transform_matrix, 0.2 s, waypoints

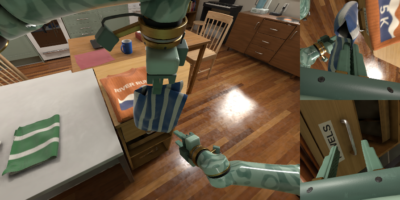R 480 -125 704, 76 36 -54, -50 -22 -84, 42. L 447 -17 1026, 16 1 -99, 99 1 16, 3. Base. Head 0 46. Camera 219 0 1217, 70 0 -72, 0 -100 0
right matrix: 0.419 -0.498 0.759 0.480 -0.908 -0.216 0.360 -0.125 -0.015 -0.840 -0.542 0.704; gripper: 0.042
left matrix: -0.015 0.987 0.160 0.447 1.000 0.014 0.007 -0.017 0.005 0.160 -0.987 1.026; gripper: 0.003
base: 0.000 0.000 0.000
head: 0.000 0.800

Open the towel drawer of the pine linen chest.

right matrix: 0.432 -0.413 0.802 0.491 -0.902 -0.195 0.385 -0.099 -0.003 -0.890 -0.457 0.682; gripper: 0.039
left matrix: -0.013 0.987 0.159 0.447 1.000 0.012 0.006 -0.017 0.004 0.160 -0.987 1.026; gripper: 0.000
